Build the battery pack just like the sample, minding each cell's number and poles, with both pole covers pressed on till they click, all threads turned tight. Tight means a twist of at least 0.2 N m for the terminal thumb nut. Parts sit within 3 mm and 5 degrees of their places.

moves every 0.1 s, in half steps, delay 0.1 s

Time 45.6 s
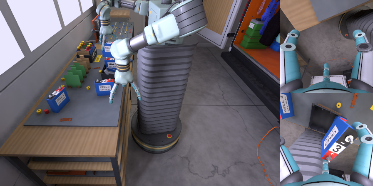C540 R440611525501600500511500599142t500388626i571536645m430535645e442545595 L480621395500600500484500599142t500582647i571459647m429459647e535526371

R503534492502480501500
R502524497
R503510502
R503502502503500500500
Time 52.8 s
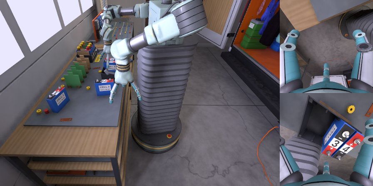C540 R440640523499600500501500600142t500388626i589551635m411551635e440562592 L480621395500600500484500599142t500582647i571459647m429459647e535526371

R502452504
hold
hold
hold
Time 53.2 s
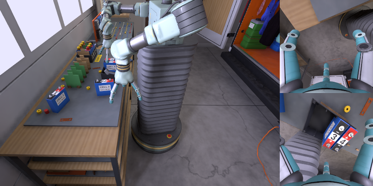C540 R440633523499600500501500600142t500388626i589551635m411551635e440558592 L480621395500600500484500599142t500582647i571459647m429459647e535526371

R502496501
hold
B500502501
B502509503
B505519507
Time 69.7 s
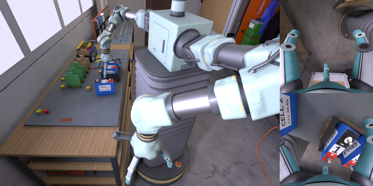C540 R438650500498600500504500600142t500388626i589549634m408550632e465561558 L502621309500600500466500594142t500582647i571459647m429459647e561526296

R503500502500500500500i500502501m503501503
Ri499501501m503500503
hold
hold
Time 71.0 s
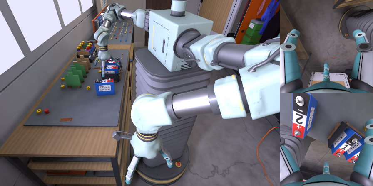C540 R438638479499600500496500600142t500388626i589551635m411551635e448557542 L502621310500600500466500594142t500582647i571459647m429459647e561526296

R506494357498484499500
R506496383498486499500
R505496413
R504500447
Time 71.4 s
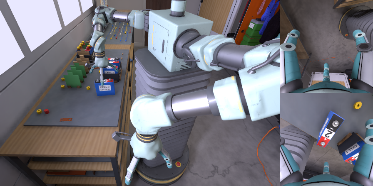C540 R439638457500600500487500599142t500388626i589551635m411551635e435557523 L502622309500600500466500594142t500582647i571459647m429459647e561526296

R501506476
R501508493
hold
hold
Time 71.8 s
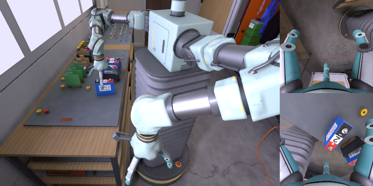C540 R439639452500600500486500599142t500388626i589551635m411551635e434558519 L502621309500600500466500594142t500582647i571459647m429459647e561526296

R502500501500498500500
hold
hold
hold
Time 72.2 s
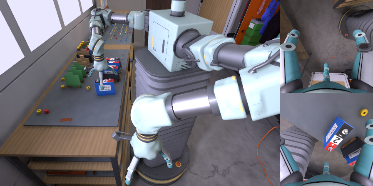C540 R439639452500600500485500599142t500388626i589551635m411551635e434558519 L502621309500600500466500594142t500582647i571459647m429459647e561526296

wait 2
R501498506
hold
R501498506
hold
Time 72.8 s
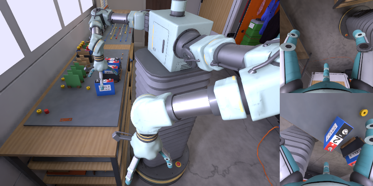C540 R439639452500600500485500599142t500388626i589551635m411551635e434558519 L502621309500600500466500594142t500582647i571459647m429459647e561526296

hold
hold
R500512503499500502500
R500528503
R502544504
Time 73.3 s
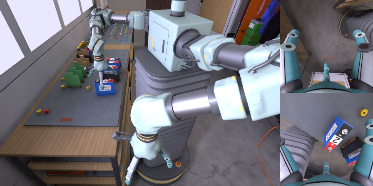C540 R439640453500600500485500599142t500388626i589551635m411551635e434559519 L502621309500600500466500594142t500582647i571459647m429459647e561526296

R502550504
R502548504e497526490
R502544501
R502530501
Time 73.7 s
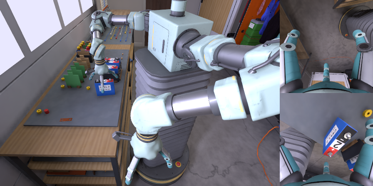C540 R438648453500600500485500599142t500388626i589551635m411551635e434564518 L502621309500600500466500594142t500582647i571459647m429459647e561526296

hold
hold
hold
hold
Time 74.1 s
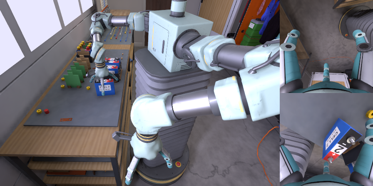C540 R439651453500600500485500599142t500388626i589551635m411551635e434565518 L502621309500600500466500594142t500582647i571459647m429459647e561526296

Ri495497504m505497504
Ri483490511m517491511
Rm517491510
Ri486492507m514492507
Ri490495503m510494503
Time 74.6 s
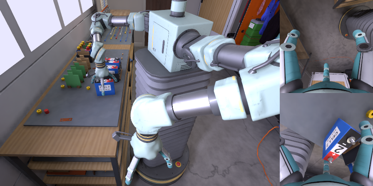C540 R439651453500600500485500599142t500388626i575543644m425543644e434565518 L502621309500600500466500594142t500582647i571459647m429459647e561526296

Ri492496502m509495502
Ri490495502m512494503
Ri486494503m516493504
Ri485493504m520492505
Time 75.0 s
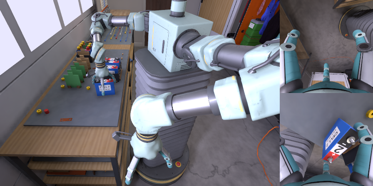C540 R439651453500600500485500599142t500388626i572540644m429539644e434565518 L502621309500600500466500594142t500582647i571459647m429459647e561526296

Rm524491505
Rm527492505
hold
hold
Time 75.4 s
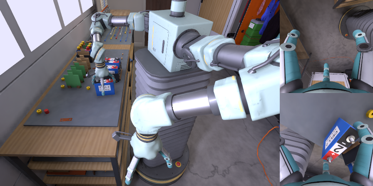C540 R438651453500600500485500599142t500388626i574537644m432537646e434565518 L502621309500600500466500594142t500582647i571459647m429459647e561526296

R502476501
R503450502
R503412502
R500376503500504503500m522497503
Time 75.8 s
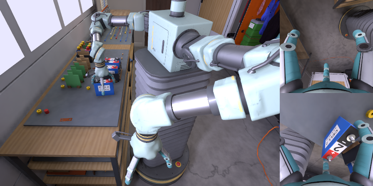C540 R438648453501600499485501599142t500388626i575536643m434534647e434562519 L502621309500600500466500594142t500582647i571459647m429459647e562526296

R503352510502512501500
R504350521502524501500m522499503
R504370531502536501500i481496505
R503398538503546500500
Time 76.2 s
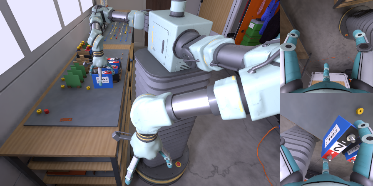C540 R438627454500600498492501600142t500388626i575536643m434534647e437550525 L502621309500600500466500594142t500582647i571459647m429459647e562526296

R503424541503550500500
R502442542503552500500
R503454541503550500500
R503462541503550500500
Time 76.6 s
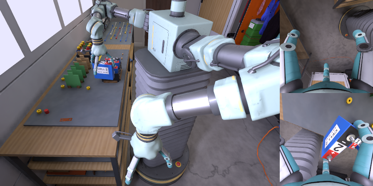C540 R438616461500600498519502598142t500388626i575536643m434535647e441547532 L502621310500600500466500594142t500582647i571459647m429459647e562526296

R505470542503550500500
R504474544503552500500
R504478544503552500500
R502480542503552500500e523498529
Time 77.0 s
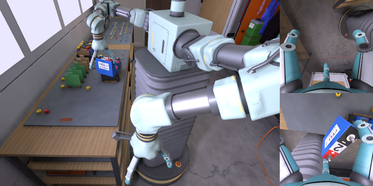C540 R439612467500600498546502589142t500388626i575536643m434535647e446547539 L502621310500600500466500594142t500582647i571459647m429459647e562526296

R503482541503552500500e523498529
R503484541503552500500e525496530
R503486541503552500500
R505488542504550498500
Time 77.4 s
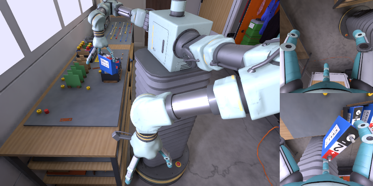C540 R439611474499600499569502572142t500388626i575536643m434535647e451548545 L502621310500600500466500594142t500582647i571459647m429459647e561526296

R505488542504550498500
R503488541504550498500
R503488541504552498500
R503488541502552497500
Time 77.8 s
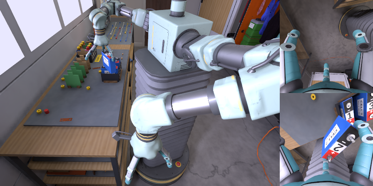C540 R439611480499600500586501551142t500388626i575536643m434535647e456549550 L502621310500600500466500594142t500582647i571459647m429459647e561526296

R503488541502552497500
R503488541501550498500
R503488541501550498500
R505488542501550498500
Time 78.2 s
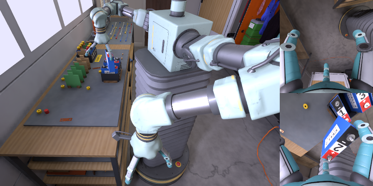C540 R439610487499600500597501524142t500388626i575536643m434535647e461551555 L502621310500600500466500594142t500582647i571459647m429459647e561526296

R505488542502552497500
R505488539502552497500
R505488539502552497500
R503488541501552498500
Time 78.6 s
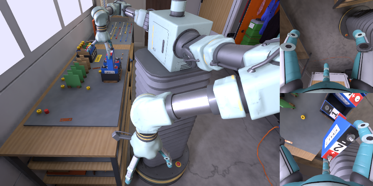C540 R439610494500600500600500496142t500388626i575536643m434535647e466553559 L502621310500600500466500594142t500582647i571459647m429459647e561526296

R503488541501550498500
R503488541500550497500
R505488539500550497500
R505490539500552497500
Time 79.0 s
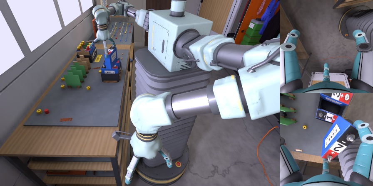C540 R439609500500600500595500469142t500388626i575536643m434535647e472554563 L502621310500600500466500594142t500582647i571459647m429459647e561526296

R505490539500552497500
R503488541500552497500
R503488541500552497500
R503488541500552497500
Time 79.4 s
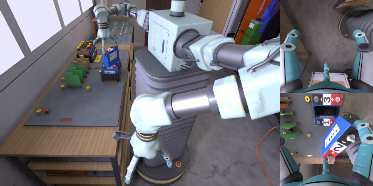C540 R439609507500600500580500440142t500388626i575536643m434535647e478556566 L502621310500600500466500594142t500582647i571459647m429459647e561526296

R505490539500552497500
R505490539498550499500
R505490539500550500500
R503492541500550500500
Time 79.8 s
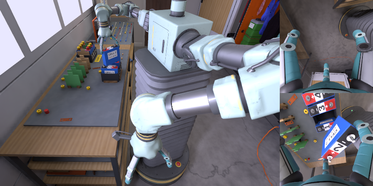C540 R439609513500600500563500422142t500388626i575536643m434535647e483557568 L502621310500600500466500594142t500582647i571459647m429459647e561526296

R503494541498552499500
R505496539498552499500
R505498539498552499500
R505500539498550499500e528514510 Le496502499
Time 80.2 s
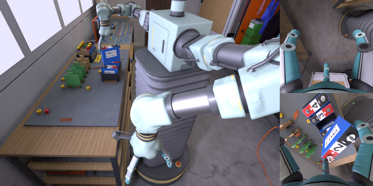C540 R440609520500600500539500408142t500388626i575536643m434535647e489558570 L502621310500600500466500594142t500582647i571459647m429459647e561526296

R505504539498550499500
R505510539498550499500
R504520534498546499500
R503530528498538499500
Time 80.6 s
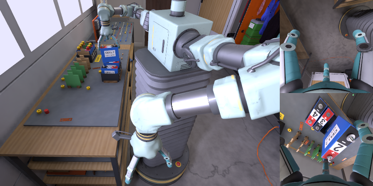C540 R440612526500600500512500401142t500388626i575536643m434535647e493561572 L502621310500600500466500594142t500582647i571459647m429459647e561526296

R504528518497524500500
R504520508
R503508502
hold
